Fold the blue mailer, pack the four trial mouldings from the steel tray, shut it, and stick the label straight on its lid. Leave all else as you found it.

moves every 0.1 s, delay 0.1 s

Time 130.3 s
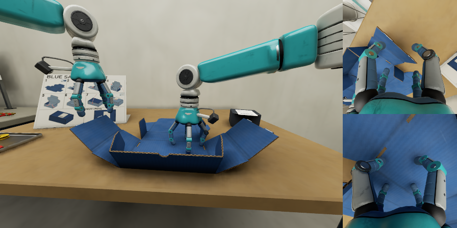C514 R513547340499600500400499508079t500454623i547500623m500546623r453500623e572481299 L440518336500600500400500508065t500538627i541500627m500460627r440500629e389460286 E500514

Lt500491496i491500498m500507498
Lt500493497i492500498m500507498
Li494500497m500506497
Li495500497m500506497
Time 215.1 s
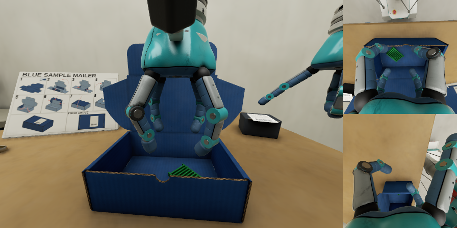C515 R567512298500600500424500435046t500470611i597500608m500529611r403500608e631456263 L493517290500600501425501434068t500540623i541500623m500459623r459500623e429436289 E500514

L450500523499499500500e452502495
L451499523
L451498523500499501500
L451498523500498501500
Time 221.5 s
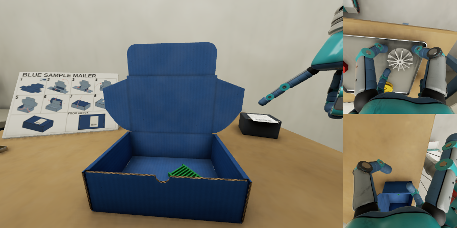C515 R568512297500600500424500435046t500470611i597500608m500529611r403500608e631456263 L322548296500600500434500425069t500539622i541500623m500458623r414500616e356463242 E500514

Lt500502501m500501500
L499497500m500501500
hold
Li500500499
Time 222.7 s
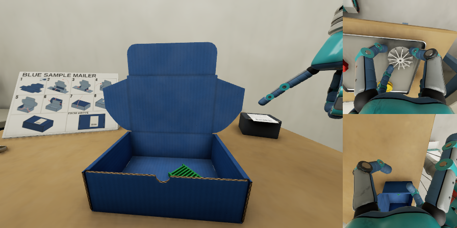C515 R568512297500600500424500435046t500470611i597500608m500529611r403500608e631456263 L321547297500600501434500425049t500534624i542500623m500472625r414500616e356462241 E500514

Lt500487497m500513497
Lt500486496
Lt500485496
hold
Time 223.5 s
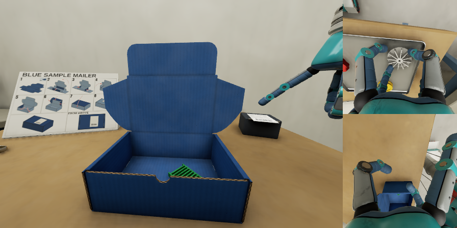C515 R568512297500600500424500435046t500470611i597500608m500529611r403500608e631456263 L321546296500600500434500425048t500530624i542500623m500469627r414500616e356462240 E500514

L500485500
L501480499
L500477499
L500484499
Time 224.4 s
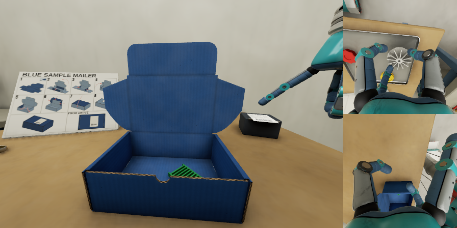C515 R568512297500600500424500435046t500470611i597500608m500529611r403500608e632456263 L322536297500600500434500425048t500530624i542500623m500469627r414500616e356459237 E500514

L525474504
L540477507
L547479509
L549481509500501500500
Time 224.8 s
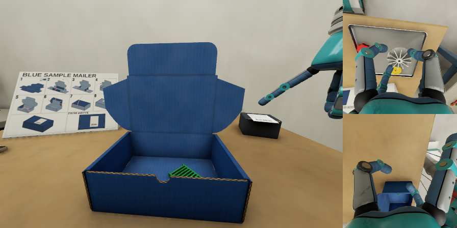C515 R568512297500600500424500435046t500470611i597500608m500529611r403500608e631456263 L334527299500600501434500425048t500530624i542500623m500469627r414500616e356456232 E500514

L550483509
L550483509500501500500
L550485509e504493508
L551487509500501499500
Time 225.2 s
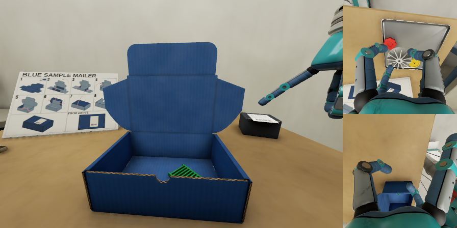C515 R568512297500600500424500435046t500470611i597500608m500529611r403500608e631457263 L356520303499600501433500426048t500530624i542500623m500469627r414500616e357453233 E500514

L552489509
L552493508499501500500
L552496508500502500500
L552498508
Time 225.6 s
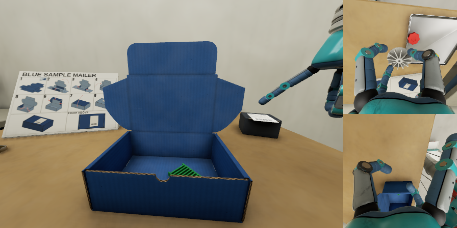C515 R568512297500600500424500435046t500470611i597500608m500529611r403500608e631456263 L381517308499600500431500427048t500530624i542500623m500469627r414500616e359450240 E500514

L553499507
L553499505500501499500e514491528
L553499503500502499500
L553498501500502500500
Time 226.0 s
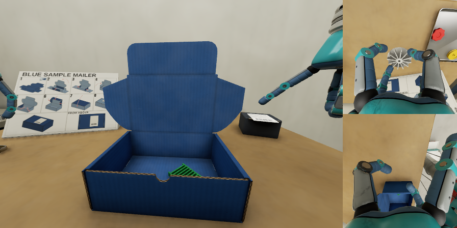C515 R568512297500600500424500435046t500470611i597500608m500529611r403500608e631456263 L401517311500600500430500428048t500530624i542500623m500469627r414500616e365447252 E500514

L553499499
L553499498500501500500
L553499496500502499500e525491529
L553498494e527491528
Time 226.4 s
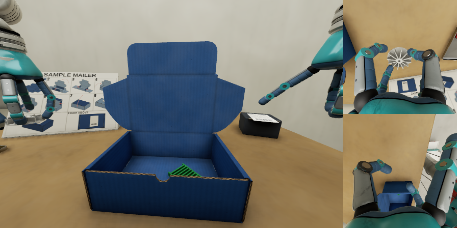C515 R568512297500600500424500435046t500470611i597500608m500529611r403500608e631456263 L424517310499600500429499430048t500530624i542500623m500469627r414500616e374444265 E500514

L553498492501501500500e530490527
L553499490501501500500
L552500490500502499500
L552500490
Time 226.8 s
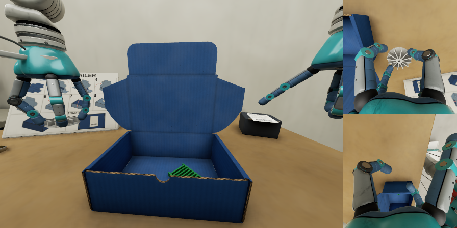C515 R568512297500600500424500435046t500470611i597500608m500529611r403500608e631456263 L447517307499600501427500431048t500530624i542500623m500469627r414500616e388441277 E500514

L552501490500501500500e541495524
L553502490500501500500e544494521
L553503490500502499500
L550503490
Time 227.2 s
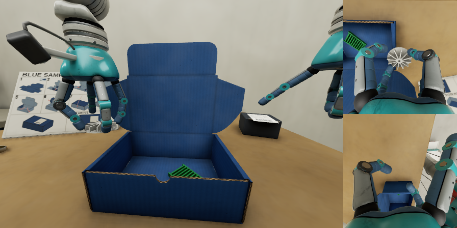C515 R567512297500600500424500435046t500470611i597500608m500529611r403500608e631456263 L469518303499600500426500433048t500530624i542500623m500469627r414500616e407440286 E500514

L542502492
L531501494501501500500
L516501496
L505499498
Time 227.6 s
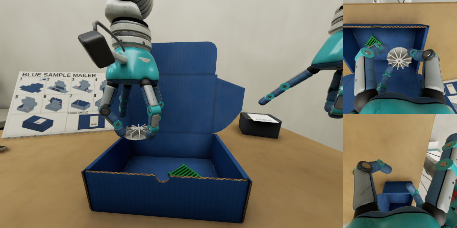C515 R567512297500600500424500435046t500470611i597500608m500529611r403500608e631456263 L486520301499600501425500434048t500530624i542500623m500469627r414500616e419441290 E500514

hold
hold
Lt500502499i506500500r505500503
Lt500503499r513500506
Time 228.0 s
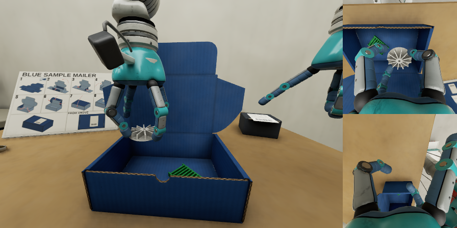C515 R568512297500600500424500435046t500470611i597500608m500529611r403500608e631456263 L486520301500600501425500434049t500533624i544500623m500471626r416500617e420441290 E500514

Lt500503498r518500508
Lt500497498r516500506
Lt500490498r514500504
Lt500485498r511500502
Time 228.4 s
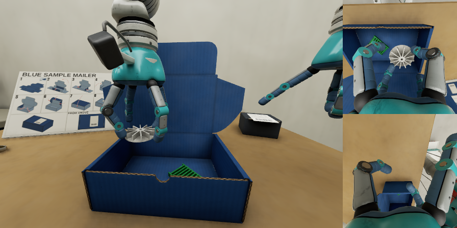C515 R568512297500600500424500435046t500470611i597500608m500529611r403500608e631456263 L486520301500600501425500434049t500538623i547500623m500475625r433500624e419441290 E500514

Lr509500501
Lt500488498m500512496r508500500
Lt500491498m500515495r507500500
hold
hold
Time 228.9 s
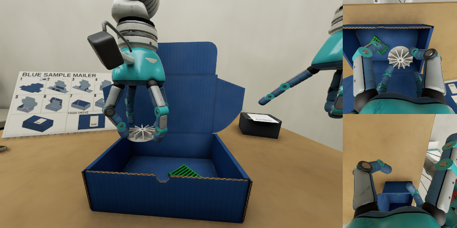C515 R568512297500600500424500435046t500470611i597500608m500529611r403500608e631456263 L486520301500600501425500434049t500534623i547500623m500472626r445500625e419441290 E500514

L500517507499500500500e504510505
L500536514e507520510
L500546511
L500545504
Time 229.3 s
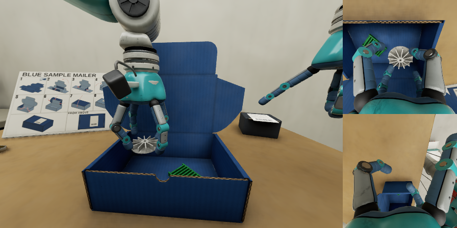C515 R568512297500600500424500435046t500470611i597500608m500529611r403500608e631456263 L486535305500600499425499434048t500534623i547500623m500472626r446500625e422448293 E500514

L500536499
L500525498
L500516499
L500510499
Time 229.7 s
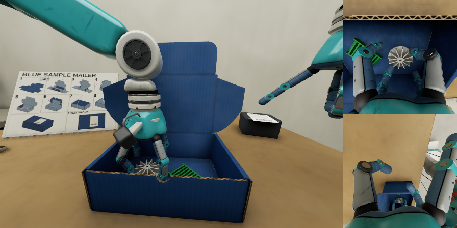C515 R568512297500600500424500435046t500470611i597500608m500529611r403500608e631456263 L486546304500600500425499434048t500534623i547500623m500472626r446500625e424456296 E500514

L500506499
L500504499
hold
hold
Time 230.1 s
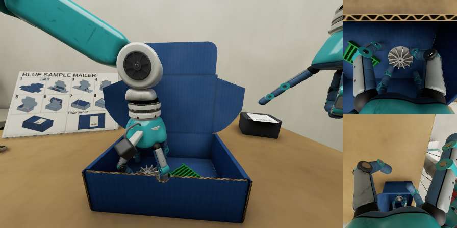C515 R568512297500600500424500435046t500470611i597500608m500529611r403500608e631456263 L486547304500600500425500434048t500534623i547500623m500472626r446500625e425457296 E500514

hold
Lt500517499m500485500r506500498
Lt500525497
Lt500526497m500483501
Lt500509499m500486499
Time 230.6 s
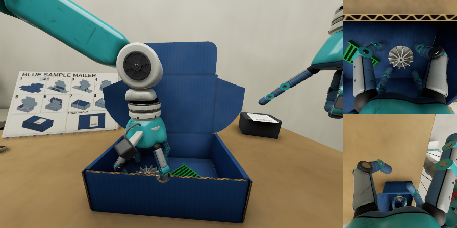C515 R568512297500600500424500435046t500470611i597500608m500529611r403500608e631456263 L486547304500600500425500434082t500555622i547500623m500460626r451500623e425457296 E500514

Lt500493501m500494498
Lt500487502m500498497
Lm500501498
Lt500494501
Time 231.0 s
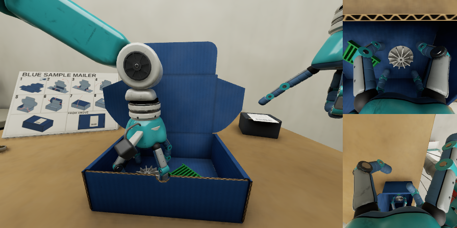C515 R568512297500600500424500435046t500470611i597500608m500529611r403500608e631456263 L486547304500600500425500434078t500547623i547500623m500455624r452500623e425457296 E500514

hold
hold
hold
L500493499t500496499i496500500m500504499r505500500
L500486499i495500500m500505499
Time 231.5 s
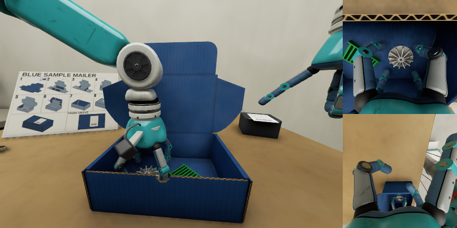C515 R568512297500600500424500435046t500470611i597500608m500529611r403500608e631456263 L486547304500600500425500434075t500544623i547500623m500456623r452500623e424457296 E500514

L500478499t500495500i495500500m500505500r505500500e497486496
L500471498t500496500i495500500m500504500r505500500e495481494
L500460497i495500500r505500500e493477492
L499452494t500500501i499500500m500501500r502500500e490473489
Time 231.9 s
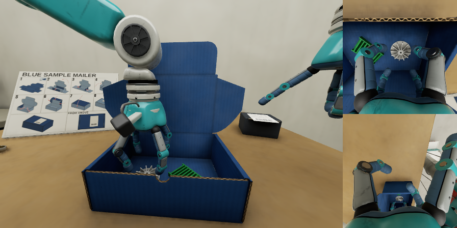C515 R568512297500600500424500435046t500470611i597500608m500529611r403500608e631456263 L486532304500600500425500434064t500538623i541500623m500461623r459500623e422449294 E500514

L495451486t500495499i493500499m500508499r507500499e487472487
L488458480500501500500t500499500i498500500m500501500r502500500e482475485
L472473488500503500500m500499500e469484485
L456488500499504500500t500502501e457496486
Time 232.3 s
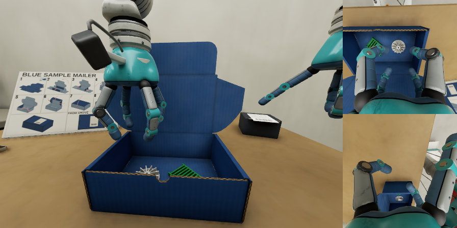C515 R567512297500600500424500435046t500470611i597500608m500529611r403500608e631456263 L480518299500600500424500436059t500537623i538500623m500464623r462500623e413438288 E500514

L448496510499504500500e453503485
L448498515500505500500t500501500
L449498516500505501500
L449498517500505501500
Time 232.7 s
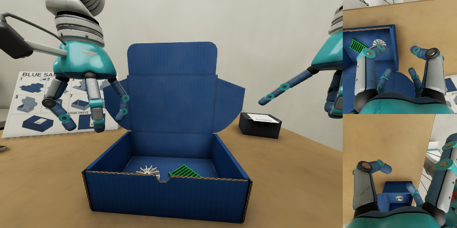C515 R568512297500600500424500435046t500470611i597500608m500529611r403500608e631456263 L458517304500600500419500441063t500538623i538500623m500462623r462500623e393441280 E500514

L449499518500505500500
L449499518500505500500e470507479
L450499517500505501500e474505479
L449499515500505501500e476506479
